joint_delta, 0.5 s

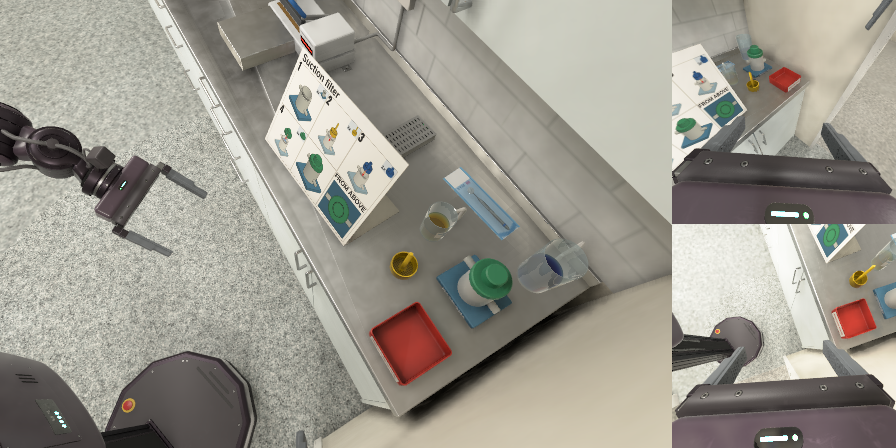R joints 44 129 -3 129 -68 59 -101, 325 -303 340, 30 33 -90, 84 -54 8, 110. L joints 74 58 -42 121 -65 14 -91, 473 57 312, 32 -78 -54, -93 -35 -4, 110. Torso joints 733. Base. Camera 436 -313 900, 34 26 -91, 67 -74 4

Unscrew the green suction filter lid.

R492500505498503498503500 L500499499497499501498500 B537517501
